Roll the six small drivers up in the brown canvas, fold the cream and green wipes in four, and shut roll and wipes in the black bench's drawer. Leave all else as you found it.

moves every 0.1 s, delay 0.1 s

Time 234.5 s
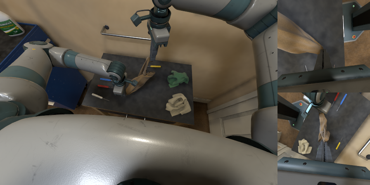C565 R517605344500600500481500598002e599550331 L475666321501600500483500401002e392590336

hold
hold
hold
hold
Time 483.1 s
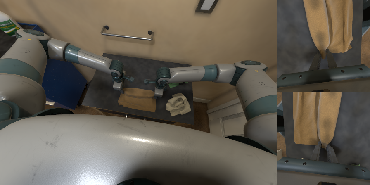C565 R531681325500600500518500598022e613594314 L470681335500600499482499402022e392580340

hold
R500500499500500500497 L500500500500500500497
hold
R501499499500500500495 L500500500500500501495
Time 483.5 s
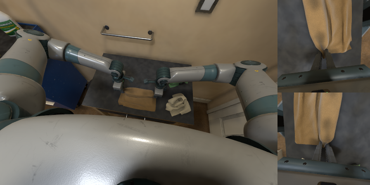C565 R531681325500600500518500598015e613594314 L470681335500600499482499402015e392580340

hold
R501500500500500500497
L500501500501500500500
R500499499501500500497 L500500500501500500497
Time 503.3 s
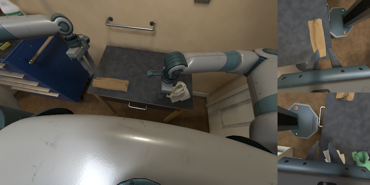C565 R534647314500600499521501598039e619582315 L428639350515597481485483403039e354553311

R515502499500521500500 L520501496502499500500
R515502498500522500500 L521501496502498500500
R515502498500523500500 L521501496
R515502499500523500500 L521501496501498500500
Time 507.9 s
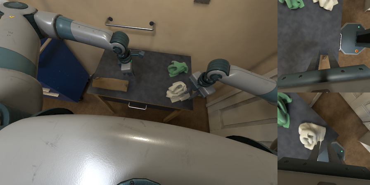C565 R579656315500600500541500409030e652589271 L491646343517599501502500400030e397561346

hold
R500508500501501500500
R502519500501502500503
R504532500500503499500
R505540501500503499500
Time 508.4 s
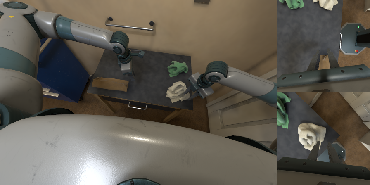C565 R579660315500600500540500408033e651590270 L491646343517599501502500400030e397561346

R504540501e496513495
R503535500
R501527500501501500500
R500522499 L499500499
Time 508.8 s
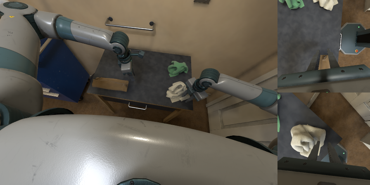C565 R581674316500600500538500408033e650594268 L491646343517599501502500400030e396561346

R500517499
R500512499
R500507499
hold
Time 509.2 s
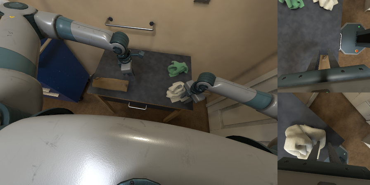C565 R581680316500600500537500407033e649598267 L491646343517599501502500400030e396561346

hold
hold
R499488499
R496478499
R481476498500502500500
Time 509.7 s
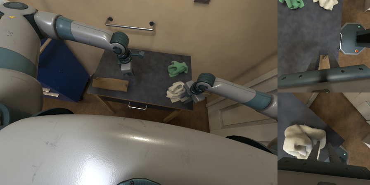C565 R581679316500600500537500407033e649597267 L491646343517599501502500400030e396561346

R464483497500504500497
R454494496500505500500
R455503496500505500500e472524528
R468512497500504500500
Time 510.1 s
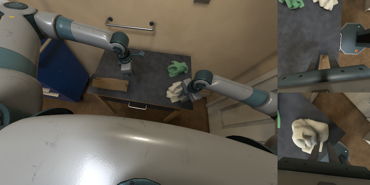C565 R572673315500600501534501406030e645600273 L491646343517599501502500400030e396561346

R482517498
R494517498
R498514498
hold
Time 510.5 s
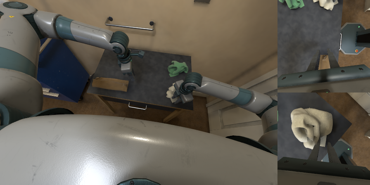C565 R564678315500600500531500405030e640606276 L491646343517599501502500400030e397561346

hold
R500501500
hold
hold
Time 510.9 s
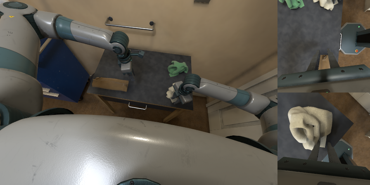C565 R564680315500600501531500405030e639607276 L491646343517599501502500400030e397561346

R500499499
hold
R499500499
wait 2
R500500499
hold
R500501499500500500497
R499501500
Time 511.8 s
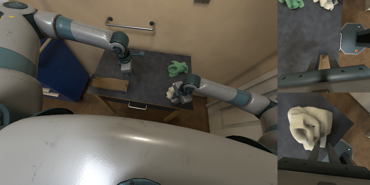C565 R564680315500600501531501405030e639607276 L491646343517599501502500400030e396561346

R499500501500500500494
R499500501500500500494
R499500501500500500494
R499500502
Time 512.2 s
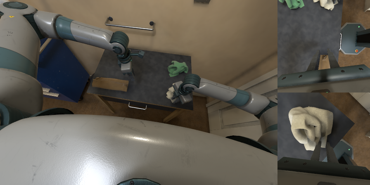C565 R564680315500600501531501405017e639607276 L491646343517599501502500400030e397561346

R499500502499500500494
R499501503
R499501503500500500496
R498500504
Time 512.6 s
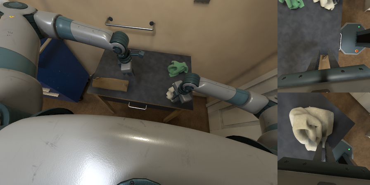C565 R563680316500600500531500405005e639607277 L491646343517599501502501400030e397561346

R499500503500500499497
R499501503
hold
R499500501
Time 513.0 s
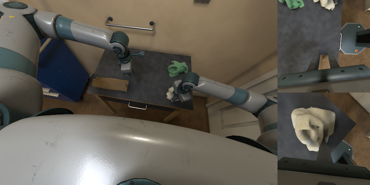C565 R563680317501600500531500405000e638607278 L491646343517599501502500400030e397561346

hold
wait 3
R500497500
R500494500501500501512
R500491498502500501500
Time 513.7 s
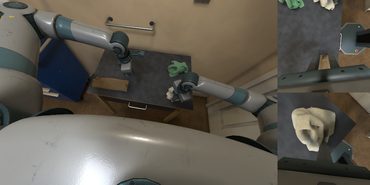C565 R563680317501600500531500405000e638607278 L491646343517599501502500400030e397561346

R501491495503500502523
R502494492505500502500
R502497490506500502505
R502499491505500502500
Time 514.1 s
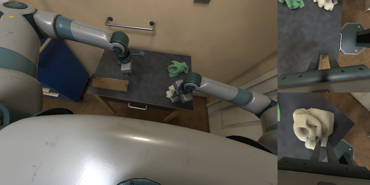C565 R563678316499600503531503405023e640606276 L491646343517599501502500400030e397561346

R501500493504500502500
R500502496
R500505498
R500507498
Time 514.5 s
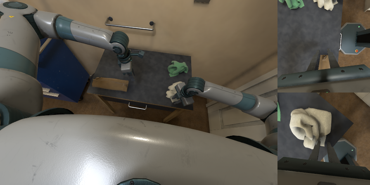C565 R564678314497600508531509405028e642606271 L491646343517599501502500400030e396561346

R500507499
R500505499
hold
hold
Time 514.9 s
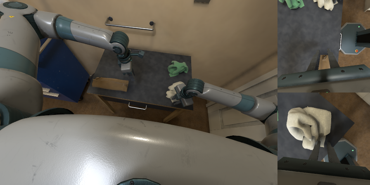C565 R564681314496600508531509405028e642607270 L491646343517599501502500400030e396561346

hold
hold
hold
R499501499
hold
R499502499
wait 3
R499501499500500500497
R499501500
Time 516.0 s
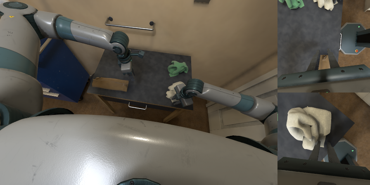C565 R564681314497600508531509405028e642607271 L491646343517599501502500400030e397561346

R499501501501500500495
R498501502
R498501503501500501495
hold
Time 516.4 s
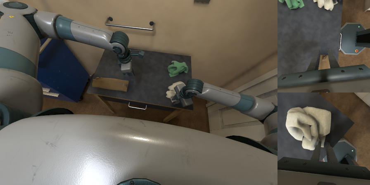C565 R564681314497600508531509405021e642607271 L491646343517599501502500400030e397561346

R498501503500500501495
R498501504
R498501504501500500497
R498501505
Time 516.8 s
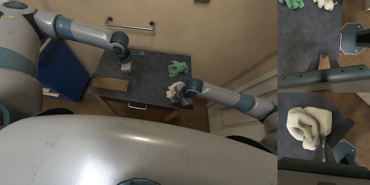C565 R564681315497600508531508405012e641607271 L491646343517599501502501400030e396561347

R498501504501500500497
R498501504
R498501503500499500497
R498501503
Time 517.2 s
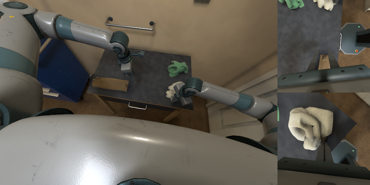C565 R563681316497600508531509405001e641607272 L491646343517599501502501400030e397561347

hold
hold
R499501501
hold
hold
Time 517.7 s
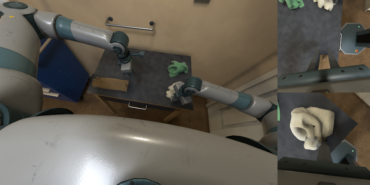C565 R563681317497600508532508405000e640608273 L491646343517599501502500400030e397561347

hold
R499490500501500501514
R498479501
R495470502500495500500
R491466504498489498510
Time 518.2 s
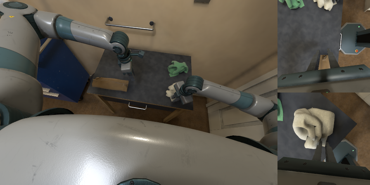C565 R563677317496600508532509406014e641607273 L491646343517599501502500400030e396561346

R488467507497483498500
R486470508496481497511
R485473509496480497500
R485474508496480498505e486486533
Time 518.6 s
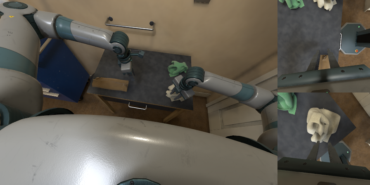C565 R558665320498600504551505414035e638602284 L491646343517599501502500400030e397561346

R487478507497483498500e488486528
R491483505498488499500
R494490502499493499500
hold
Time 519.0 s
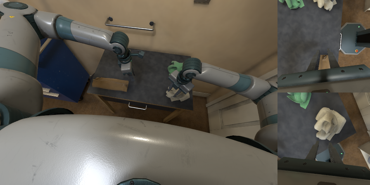C565 R555660322499600501564502423040e635599290 L491646343517599501502500400030e397561346

R499498499
hold
hold
R499500499500496500500
R499501500500491500500
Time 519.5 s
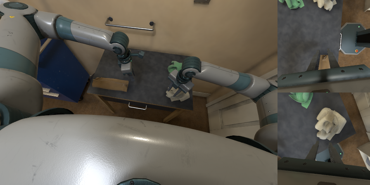C565 R555659322500600501566501425040e634598292 L491646343517599501502500400030e397561346

R499501500500485500500
R500502500500481500500
R500502500500478500500
R500502500500477500500
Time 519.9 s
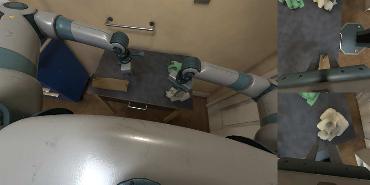C565 R554660322499600501580501440040e634597292 L491646343517599501502500400030e397561346

R499502500500477500500
R499503500500478500503
R499503500500478500500
R499503501500477500500
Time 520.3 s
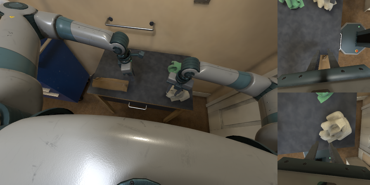C565 R554661322499600500592501460043e634596293 L491646343517599501502500400030e397561346

R500502500500477500500
R500502500500477500500
R500502500500477500500
R499503500500477500500e500492506
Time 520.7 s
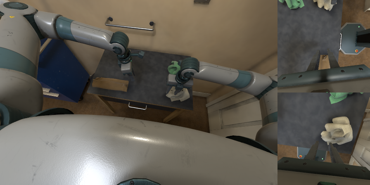C565 R554662323499600500599501486043e635595294 L491646343517599501502500400030e397561346

R499502500501477500500
R499502500501477500500
R499502500500478500500
R499502500500478500500
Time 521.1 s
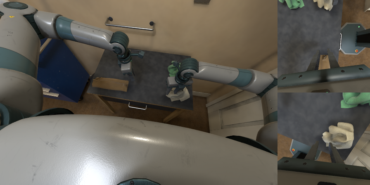C565 R554663323499600500599501514043e635592295 L491646343517599501502500400030e397561346

R500502500500477500500
R500503500500477500500
R500503500500477500500
R499503500500477499500
